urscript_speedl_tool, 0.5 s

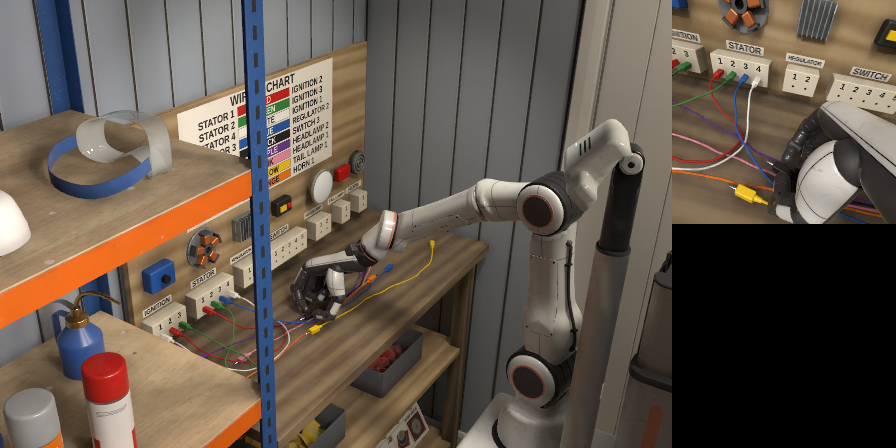R -50 1008 1533, -28 91 -31, -74 0 67, 5, tips 24 48 154, 25 86 156, 9 62 105, -14 57 94, -30 56 84. Base. Camera 1011, 0 45 89, 100 -1 0

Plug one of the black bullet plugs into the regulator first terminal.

speedl(in_tool([-0.002, -0.001, 0.004, 0.00, 0.00, 0.00]), a=5)
rq_move(255)
set_thumb([0.000, 0.008, 0.000])
set_index([0.000, -0.008, 0.000])
set_middle([0.000, 0.000, 0.000])
set_ring([0.000, 0.000, 0.000])
set_little([0.000, 0.000, 0.000])
set_base([0.000, 0.000, 0.000])
